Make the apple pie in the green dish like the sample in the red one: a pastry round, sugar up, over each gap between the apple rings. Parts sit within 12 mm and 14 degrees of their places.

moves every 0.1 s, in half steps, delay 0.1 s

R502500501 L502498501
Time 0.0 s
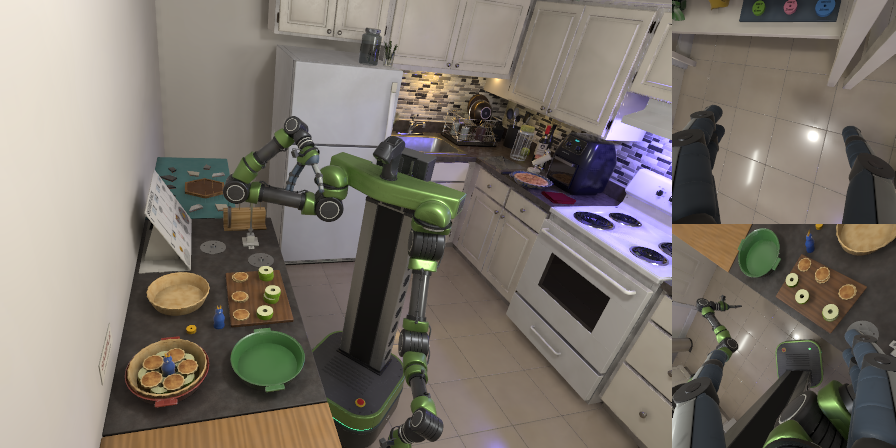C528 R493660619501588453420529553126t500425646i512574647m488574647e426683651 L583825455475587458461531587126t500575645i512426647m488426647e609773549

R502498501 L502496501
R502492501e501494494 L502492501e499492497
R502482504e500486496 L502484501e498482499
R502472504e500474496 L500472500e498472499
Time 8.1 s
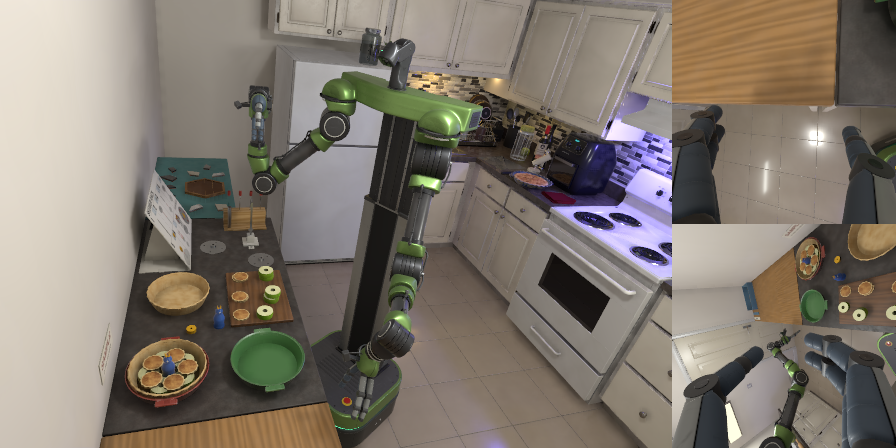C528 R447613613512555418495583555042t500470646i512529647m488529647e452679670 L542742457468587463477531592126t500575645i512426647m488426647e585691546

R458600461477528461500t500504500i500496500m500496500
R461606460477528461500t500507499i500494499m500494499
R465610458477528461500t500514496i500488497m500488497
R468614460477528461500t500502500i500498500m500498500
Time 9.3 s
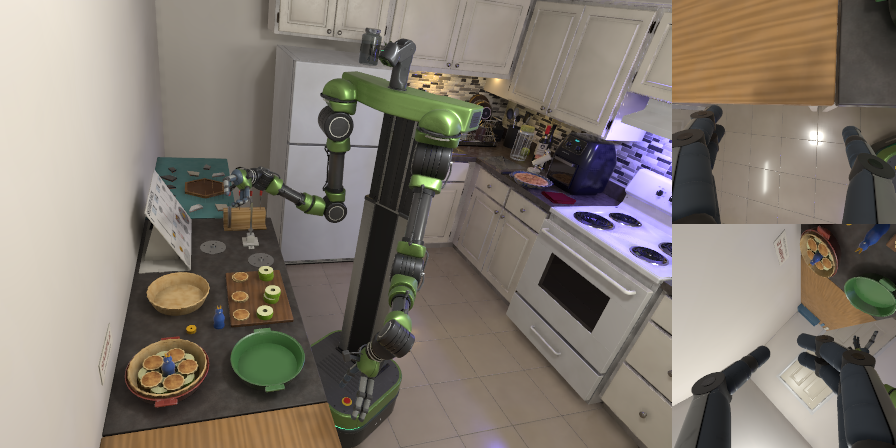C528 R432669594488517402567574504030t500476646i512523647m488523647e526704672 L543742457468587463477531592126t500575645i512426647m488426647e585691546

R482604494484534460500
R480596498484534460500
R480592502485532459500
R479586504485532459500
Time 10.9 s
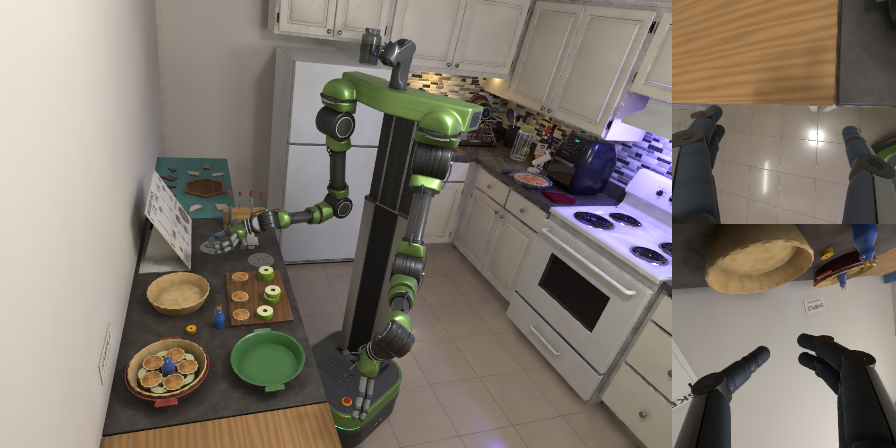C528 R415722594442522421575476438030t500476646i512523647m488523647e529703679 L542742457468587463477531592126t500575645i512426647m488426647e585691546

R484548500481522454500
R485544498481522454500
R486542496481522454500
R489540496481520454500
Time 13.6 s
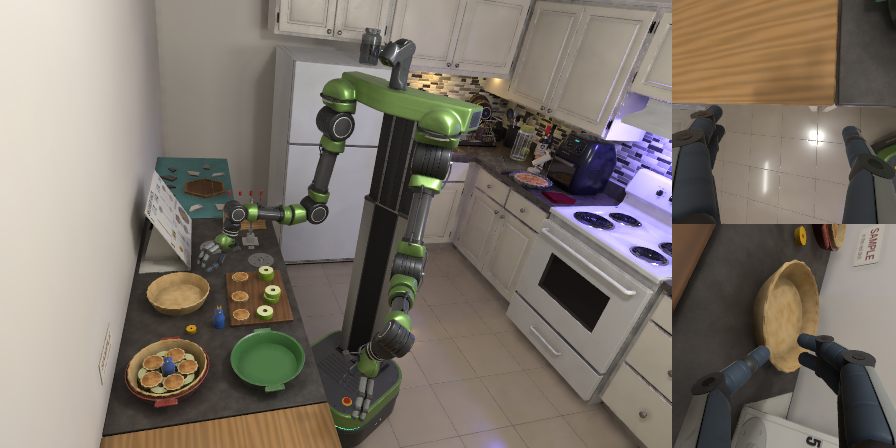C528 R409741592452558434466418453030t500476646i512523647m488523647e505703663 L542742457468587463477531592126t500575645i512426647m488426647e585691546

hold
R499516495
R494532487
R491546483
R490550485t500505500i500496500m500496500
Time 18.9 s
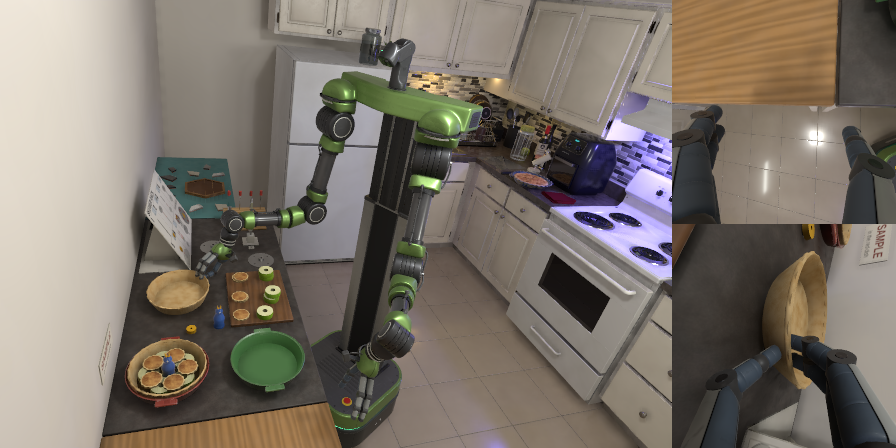C528 R406748588451555432468416456004t500489645i512510648m488510647e503703661 L542742457468587463477531592126t500575645i512426647m488426647e585691546

R545404468496496502500m500487494
R564404455496494502500
R579412442
R591426433497494501500
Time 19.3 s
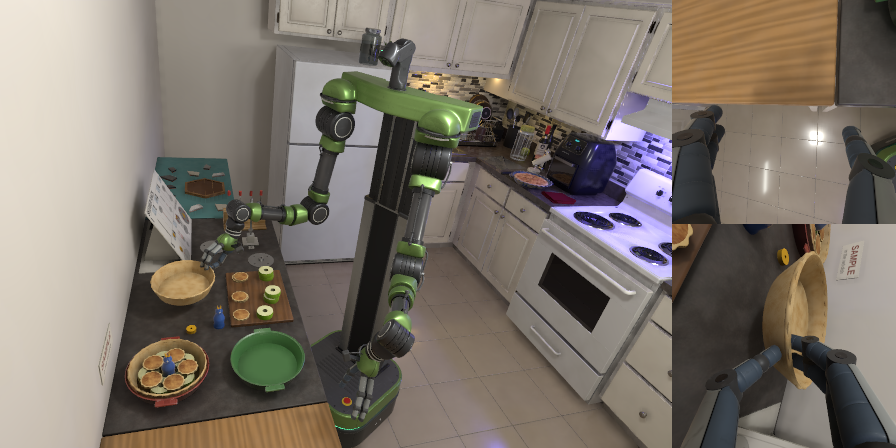C528 R416731581452553430470415456003t500489645i512510647m488510647e506703662 L542742457468587463477531592126t500575645i512426647m488426647e585691546

R597440427497494501500
R602452423497494501500
R604464423497494501500
R607474422497494501500
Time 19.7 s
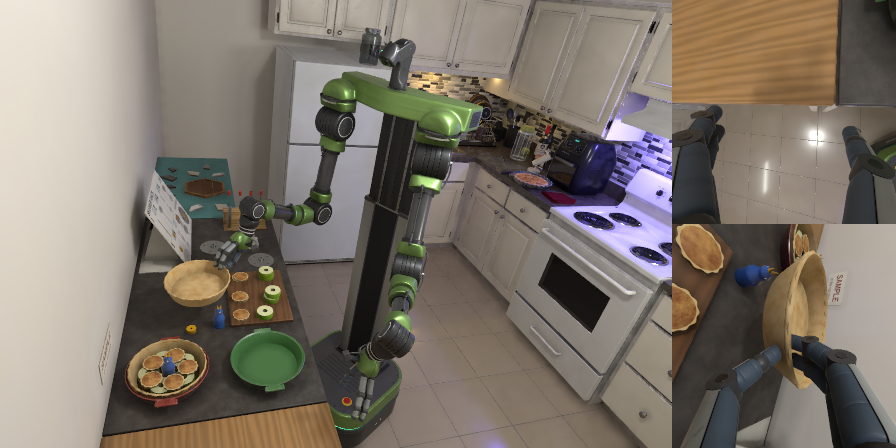C528 R430724570454553429471415456003t500489645i512510647m488510647e508703661 L542742457468587463477531592126t500575645i512426647m488426647e585691546

R608482420497494501500
R608488420497494501500
R609494418497494501500
R608502420497494501500
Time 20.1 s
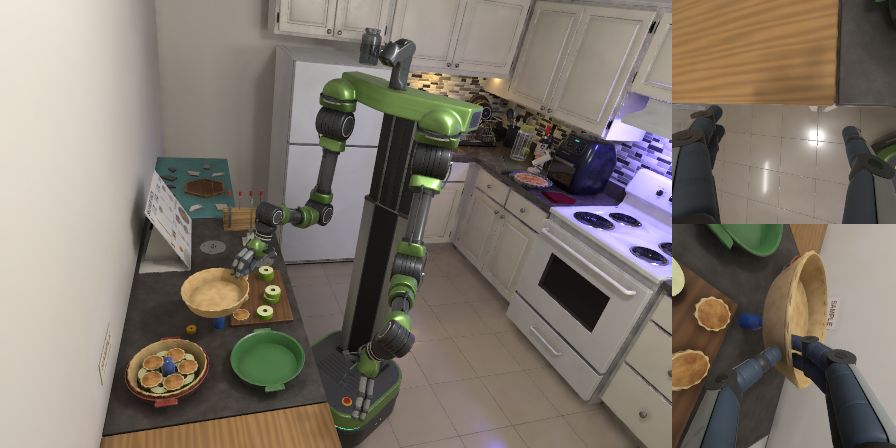C528 R447721556455553428472415455003t500490645i512510647m488510647e510703659 L543742457468587463477531592126t500575645i512426647m488426647e585691546

R608508420497494501500
R608514420498494499500
R608518420498492499500
R607526422
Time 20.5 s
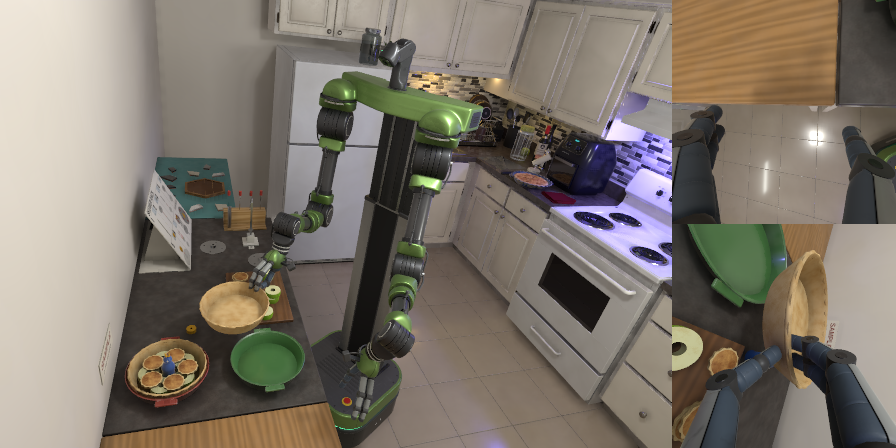C528 R468723540458553426474415454003t500490645i512510647m488510647e511703653 L543742457468587463477531592126t500575645i512426647m488426647e585691546

R606532424499494502500
R600538427499494502500
R591542433497494501500
R577544446497494501500
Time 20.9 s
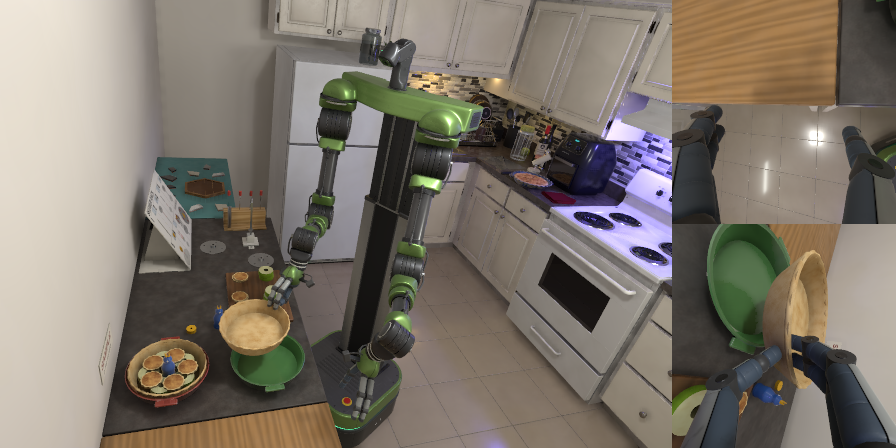C528 R484730527460553425475415453003t500490645i512510647m488510647e513701645 L543742457468587463477531592126t500575645i512426647m488426647e585691546

R556540461
R535530477498496499500t500514494m500486493
R518516490
hold
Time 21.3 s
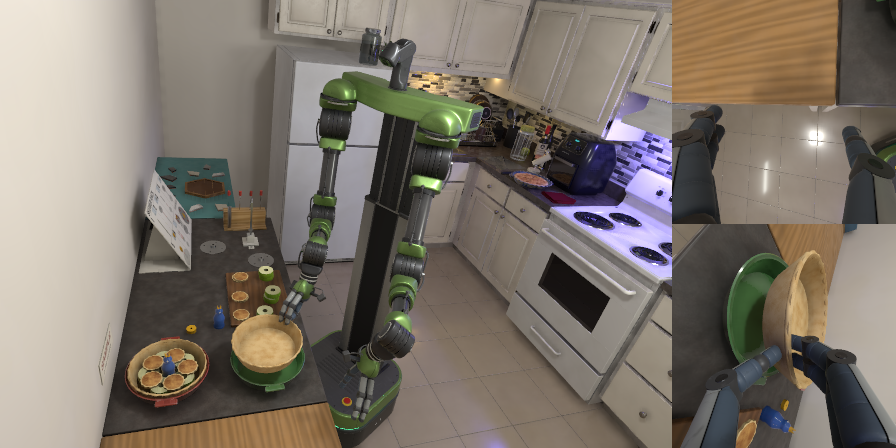C528 R492736521462553424476415453003t500490645i512509647m488510647e514700641 L543742457468587463477531592126t500575645i512426647m488426647e585691546

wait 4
R500496504
hold
R500496504
hold
R501496503496500502500
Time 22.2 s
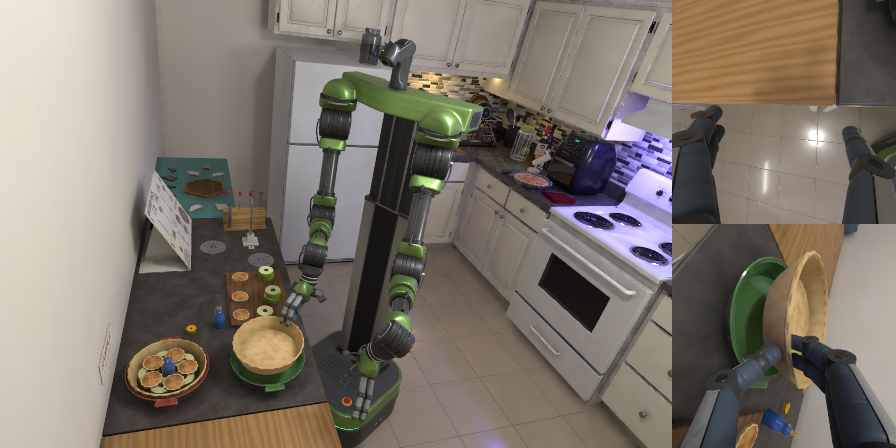C528 R492736521462553424476415453003t500490645i512510647m488510647e514700641 L543742457468587463477531592126t500575645i512426647m488426647e585691546

hold
hold
R500514504500500500500
R501530505504500498500
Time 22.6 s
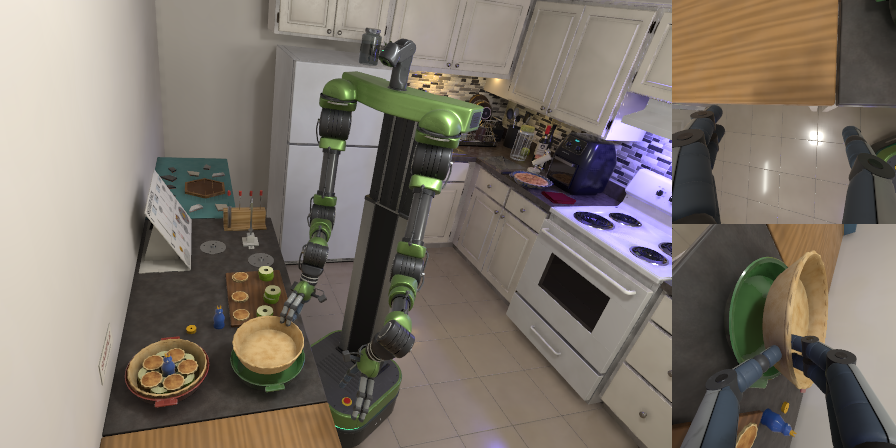C528 R492736521462552424477415453003t500490645i512510647m488510647e514700641 L543742457468587463477531592126t500575645i512426647m488426647e585691546

R501544505507500497500
R501544503507500497500
R501540503505500496500
R501534503504500498500t500510496i500488495m500489495
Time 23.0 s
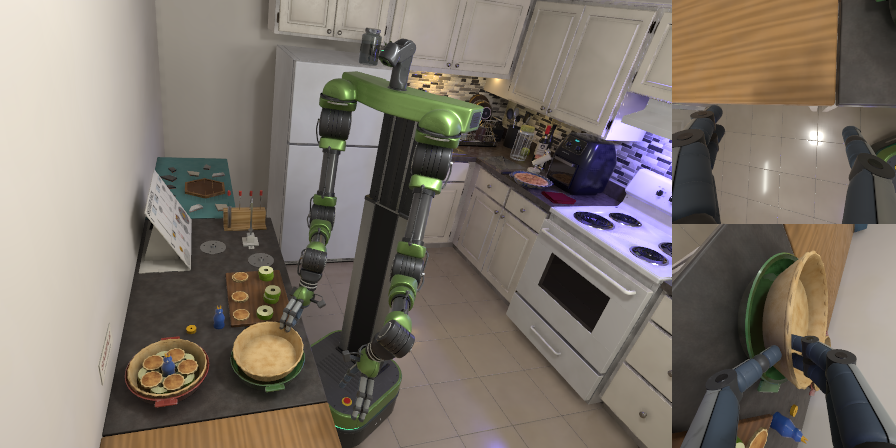C528 R492743521463556426475417450003t500490645i512510647m488510647e514700640 L543742457468587463477531592126t500575645i512426647m488426647e585691546

Rt500503499i500496499m500496499
R501506503t500499500i500501500m500501500
R499496502500500500500t500498500i500502500m500502500
Rt500501500i500500499m500500499
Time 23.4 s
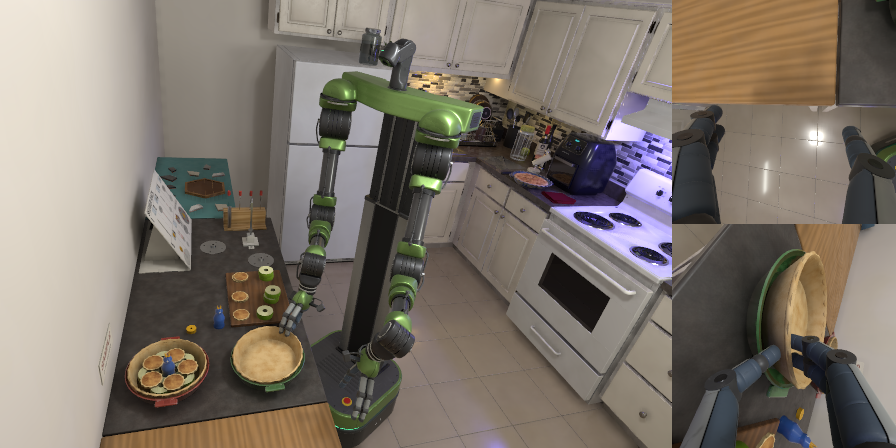C528 R492746521463558427474418449006t500488645i512511648m488511647e514699639 L543742457468587463477531592126t500575645i512426647m488426647e585691546

R500494504t500499500i500501500m500501500
R502494508t500497500i500504500m500504500
R504492512t500492500i500509499m500508500
R506490513t500495500i500505499m500504500
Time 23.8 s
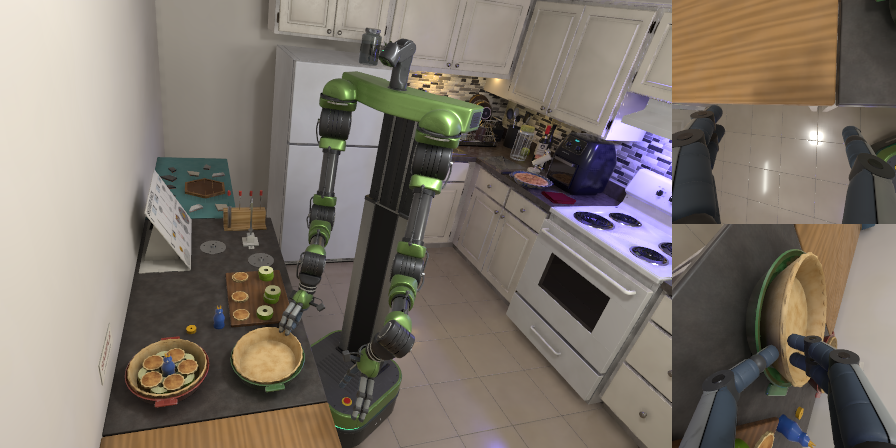C528 R492746522463558427474418448012t500485645i512513648m488514647e514699639 L543742457468587463477531592126t500575645i512426647m488426647e585691546

R504486512t500490499i500507499m500506499
R504486509t500496500
Rt500498500i500503500
Rm500502500
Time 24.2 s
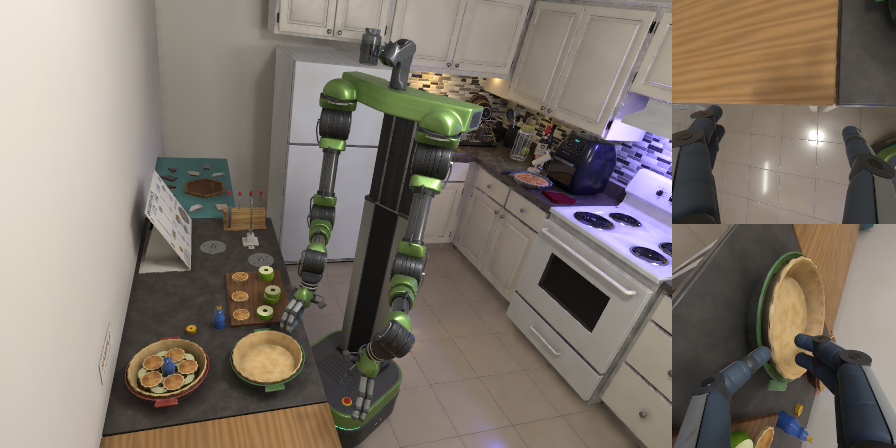C528 R493744523463558427474418448027t500477645i512521647m488520646e514700641 L543742457468587463477531592126t500575645i512426647m488426647e585691546

hold
hold
R498478485497500501500 L490494524499500506500t500491500i500509500m500509500
R496454463493500500500 L478492545500502512500t500488500i500512500m500512500
R494426436488500500500 L463488578500504519500t500489500i500511500m500511500
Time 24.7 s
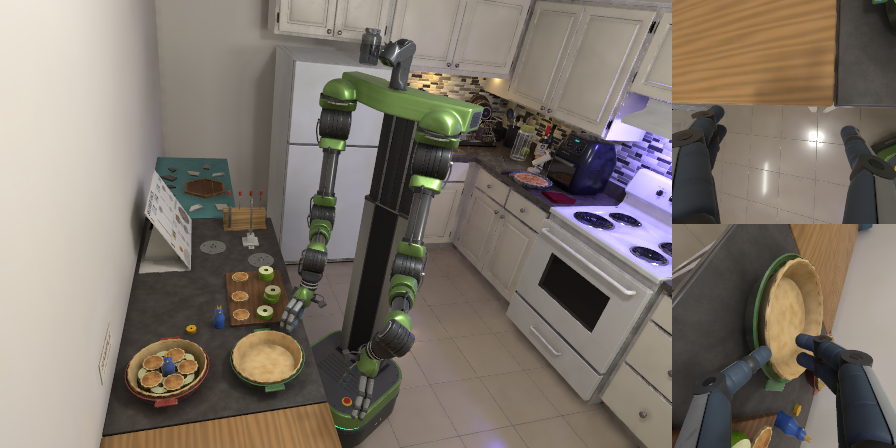C528 R493741520463557426474418449026t500477645i512521647m488521646e514699639 L541742460465586463477530592117t500568646i512434647m488434647e585692548

R491410422486502501500 L454482601501504526500t500489499i500511499m500511499
R488396414484502500500 L450478619501504529500t500489500i500511500m500511500
R487388413483502501500 L448474630503502530500t500489500i500511500m500511500
R485384416483502501500 L448474634502500527500t500488500i500512500m500512500
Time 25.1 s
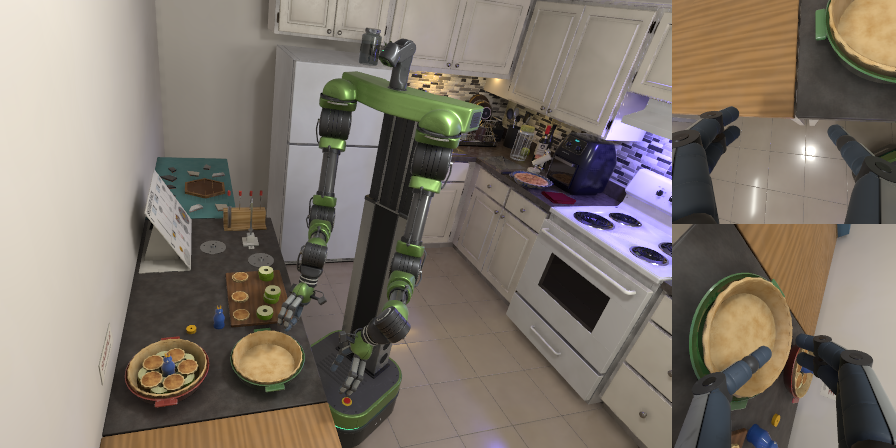C528 R491727508463551423474414456026t500477645i512521647m488521646e513696631 L534739475454581464475527593094t500556646i512445647m488445647e587697559

R483382420485502502500 L447474636503500525500t500489500i500512500m500512500
R478380424486502501500 L445476635505498524500t500498500i500502500m500502500
R474380426486504501500 L439478634505498524500t500489500i500508500m500508500
R471378431486504501500 L434482631504496521500t500499500i500501500m500501500
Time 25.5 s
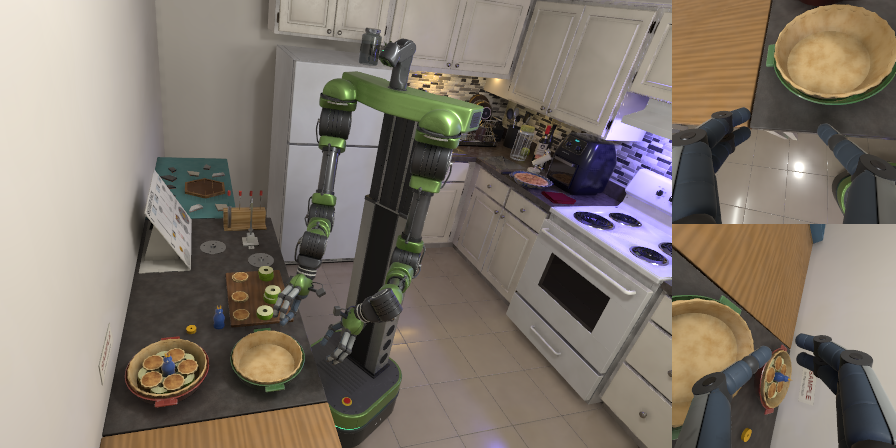C528 R488708494461544419474410464026t500477645i512521647m488521646e512689618 L525735497444575465470521593075t500547646i512455647m488455647e591703578

R466376436486504501500 L429484627505496519500t500489499i500509499m500509499
R460374441486506501500 L424484624505496519500t500500499i500501500m500501500
R456374446486506501500 L420486622506496517500
R450374451487506502500 L418490621504498516500t500503500
